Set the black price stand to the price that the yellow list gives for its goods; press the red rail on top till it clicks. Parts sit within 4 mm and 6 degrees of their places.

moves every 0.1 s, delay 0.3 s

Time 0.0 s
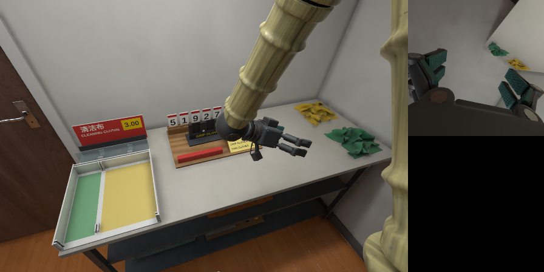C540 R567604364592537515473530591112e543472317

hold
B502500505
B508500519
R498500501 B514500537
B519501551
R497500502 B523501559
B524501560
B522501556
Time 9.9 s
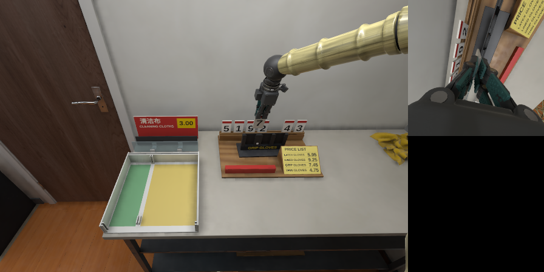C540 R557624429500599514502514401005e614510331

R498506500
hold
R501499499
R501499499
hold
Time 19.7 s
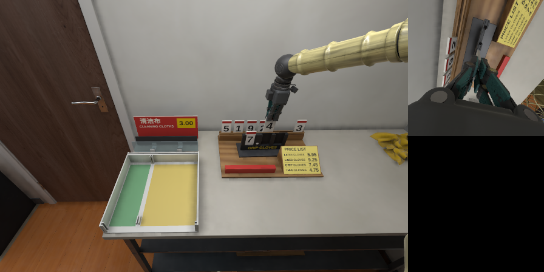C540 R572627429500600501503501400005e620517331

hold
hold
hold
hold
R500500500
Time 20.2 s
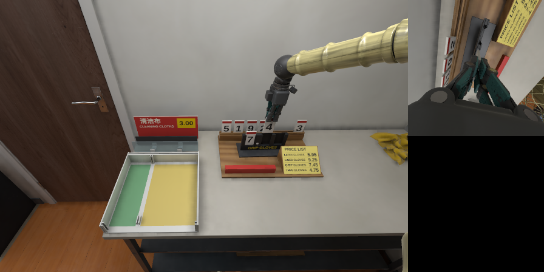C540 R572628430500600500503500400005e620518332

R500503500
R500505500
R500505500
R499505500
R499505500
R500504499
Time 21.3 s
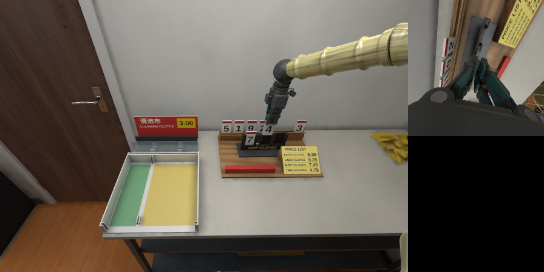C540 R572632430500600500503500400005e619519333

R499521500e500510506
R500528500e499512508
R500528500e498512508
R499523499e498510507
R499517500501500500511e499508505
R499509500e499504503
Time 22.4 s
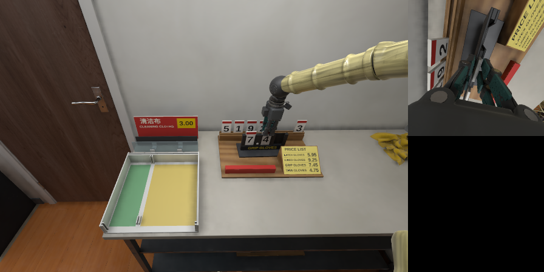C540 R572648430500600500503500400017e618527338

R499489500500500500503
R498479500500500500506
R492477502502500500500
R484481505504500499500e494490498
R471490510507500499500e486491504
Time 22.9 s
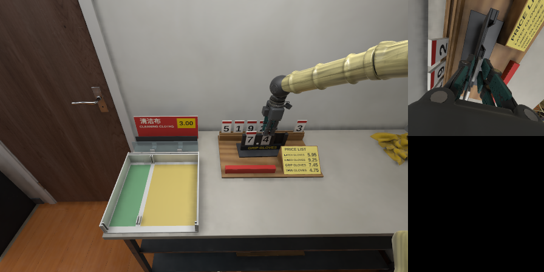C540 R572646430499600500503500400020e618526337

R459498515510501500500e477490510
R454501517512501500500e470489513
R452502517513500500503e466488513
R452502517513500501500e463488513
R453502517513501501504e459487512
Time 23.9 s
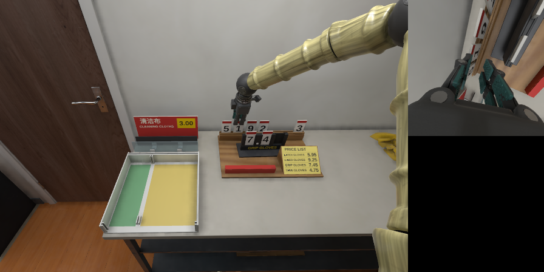C540 R535640444500594534501534406027e590513346

hold
R499500500
hold
hold
hold
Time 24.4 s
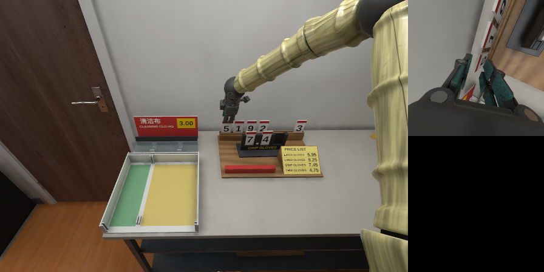C540 R525640447499591542501542409027e579510348

hold
hold
R501500500
hold
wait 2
R499501501497501500500
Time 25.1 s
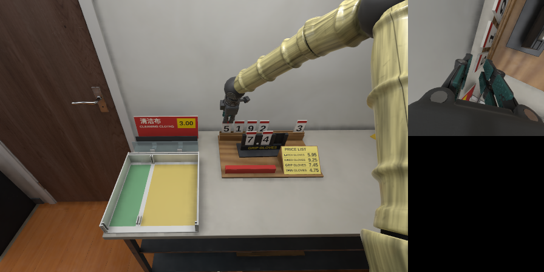C540 R526640447499591542501542409027e579510348

R500503503493501500500
R501505504489500500500
R501506505486500500497
R500506505485500500500
R499506504485500500500e503530513
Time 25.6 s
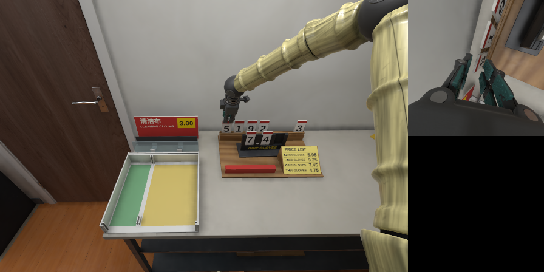C540 R526641448500593538500538407027e581514350

R500505503488500500500
R501505503492500500500
R500504502494500500500
R498505500494500500495
R499507500494500500500
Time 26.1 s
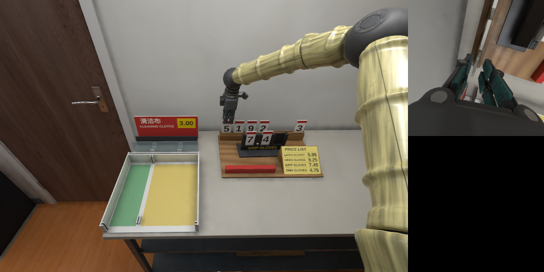C540 R526644450500599512500512401024e584528356

R500508501495500500500
R500504501
hold
R499499499
R499500499500500500481
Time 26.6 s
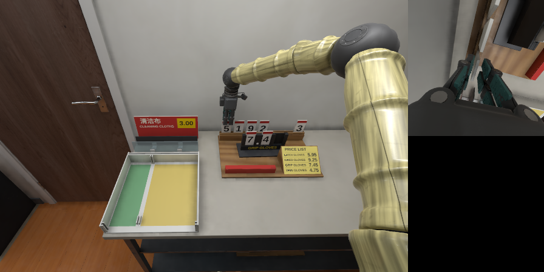C540 R526648451499600500500500400019e581535359

hold
R500500500
hold
hold
hold
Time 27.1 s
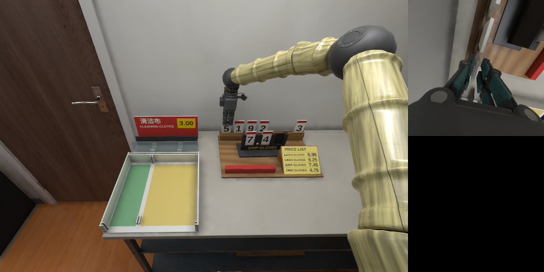C540 R526648451499600500500500400008e581536359

hold
hold
R500488500
R500477499501500499500e504488495
R502471493505500499500
R505471486509500500500
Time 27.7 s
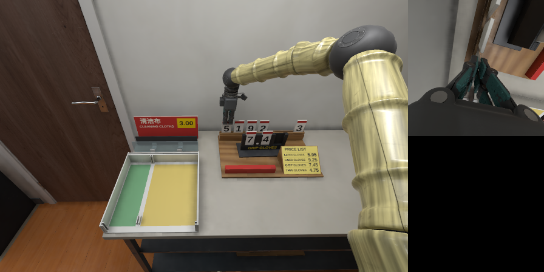C540 R526648451499600500500500400005e581535359

R509474480513500500500
R511481475516500500500e522459471
R511484474517500500500e518459469
R513485474515499500500e511459469
R522486476511499500500e514467471
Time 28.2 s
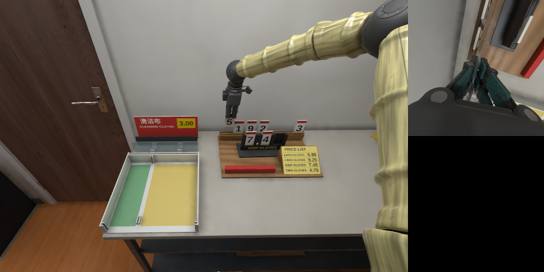C540 R529634445500599517500517401005e588520351

R533488481506500500500e524480474
R544492488499500500500e536498480
R549496495493500500500e543513485
R551498498490500500500e542519488
R550497498490500499500e538519488
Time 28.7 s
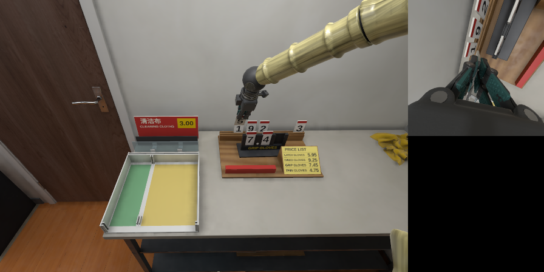C540 R542626432499593537501537407005e598501335

R550496497490499499500e533518489
R550496496490499499500e528516489
R548496497491500499500e524515490
R544498498491500499500e519514493
R533502499491500499500
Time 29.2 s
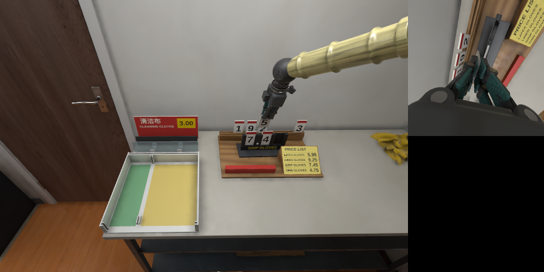C540 R570625430499598520502521402005e620510327

R521507500491500499500
R509509501493500499500
R501508501494500500500
R499505500
R499502500
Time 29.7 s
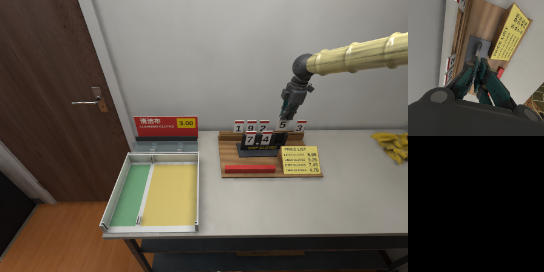C540 R589626429500600504502504400005e628517325

hold
hold
hold
hold
R500499500
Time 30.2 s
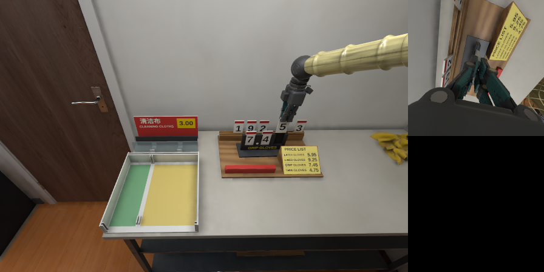C540 R589628430500600500502500400005e627519327

hold
R499499500
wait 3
R499500500
R499502500500499500500
R499504500
R499505500
R499505500
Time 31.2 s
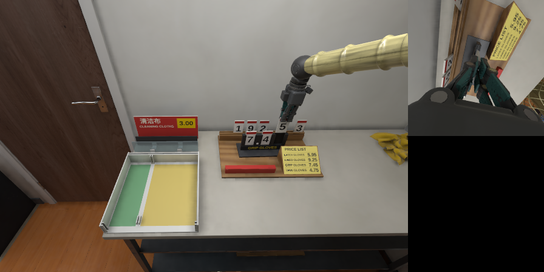C540 R589628430500600500503500400005e626519328

R499505500
R499504500
hold
hold
hold
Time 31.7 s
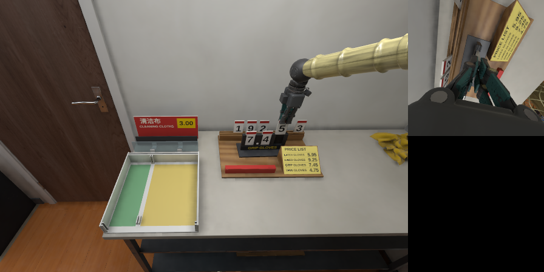C540 R589632430500600500503500400005e626521329

hold
hold
hold
R498499499
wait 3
R499509499e503507502
R499520499e502512506
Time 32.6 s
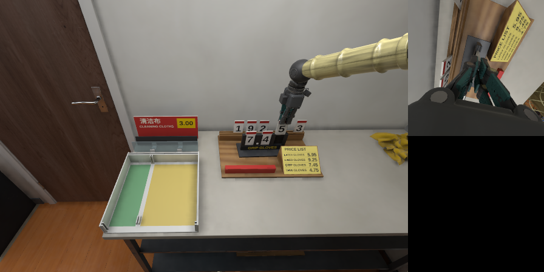C540 R588632430500600500503500400005e626520329

R499528500e500514508
R499529500e499514509
R498525499e499512508
R498518499501500500511e500509505
R498510499
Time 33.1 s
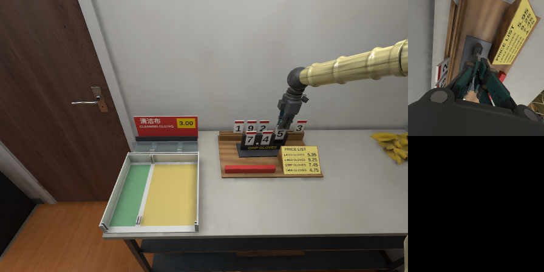C540 R588641430500600500503500400005e626524331

R499503499500500500500
R500499500
R500499500
hold
hold
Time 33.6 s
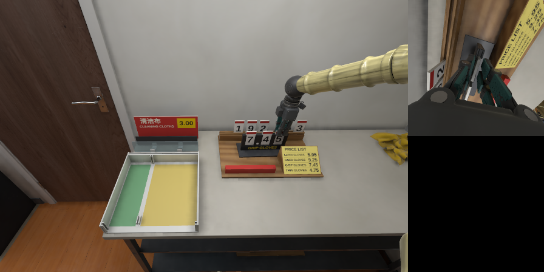C540 R588648430500600500503500400017e625528333

hold
R499489499500500500503
R498478499500500500508
R493477494502500500500
R487483486505500500505
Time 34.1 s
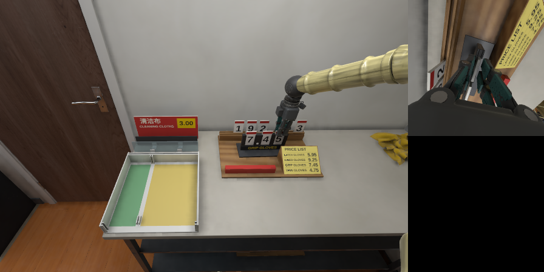C540 R588647430500600500503500400017e625528333

R478492477509500500500e508481481
R470499470512500500505e505478481
R465503465513500500500e497473484
R463505464512501500500e488470489
R464510465510501500500e479472496
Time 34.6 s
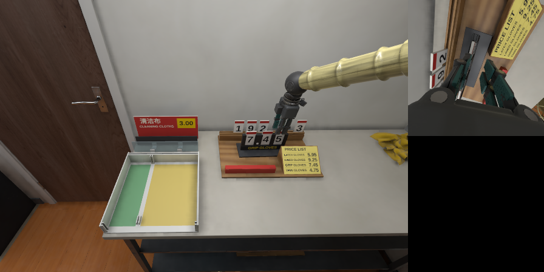C540 R581639422500599510503510401034e627519327

R467516467508500501500e472476504
R469524469506500501500e471485511
R472527471504501501503e479499515
R479522479e503516511
R486514486501500500500e532535503
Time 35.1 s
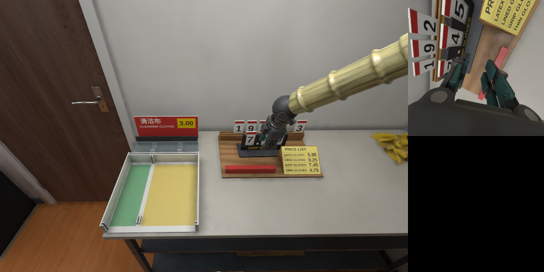C540 R562645404500595531502531405036e619504323

R492511490e551552497
R493510491501501501500e551559495
R491509492e542557495
R490509491501500500500e535555495
R491509490502500500500e529552495
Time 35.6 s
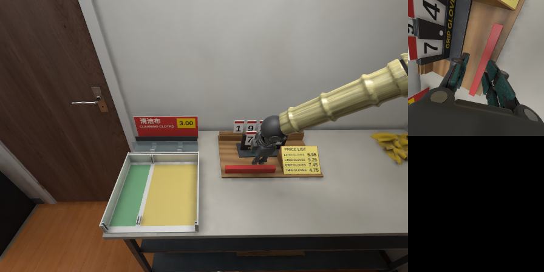C540 R553655394500594534502534406039e625517327

R494508492e521544496
R497505496e514528496
R498502498e507514497
Re502506499
hold
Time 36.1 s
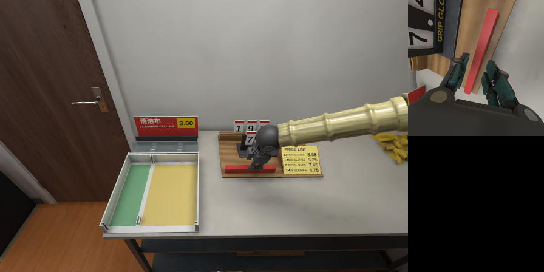C540 R549660390500593536501536407039e642545325

hold
hold
hold
R499503502497500500500
R499506504493500500500
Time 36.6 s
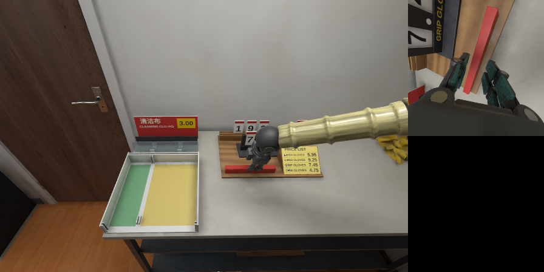C540 R549660389500593536501536407039e645549324

R499510506488500500500
R499513508485500500500
R500512508486500500500
R499511506488500500497
R499510504491501500500
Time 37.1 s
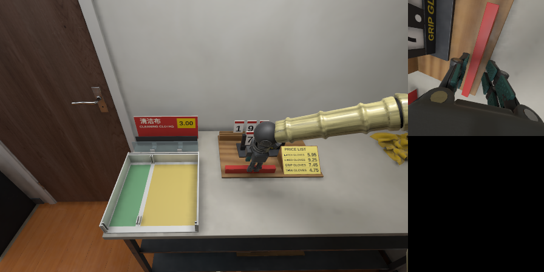C540 R548664391500597523501523403039e641548327

R499510503493500500497
R500513501494500500500
R500513501495500500500
R500508501e496507505
Re500504501
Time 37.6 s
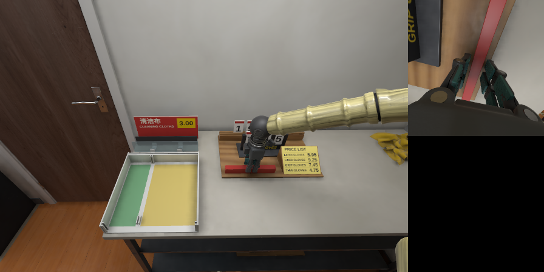C540 R548670394500600504501504400033e634549334

R500499499
R500499499500500500468
hold
hold
R499500500
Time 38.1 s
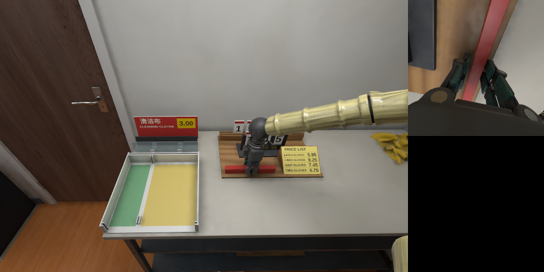C540 R548673394500600500501500400032e633552337

hold
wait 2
R500489500
R501477501501500500500
R504464506506500500500e510485486
R507458511510500500500e516486480
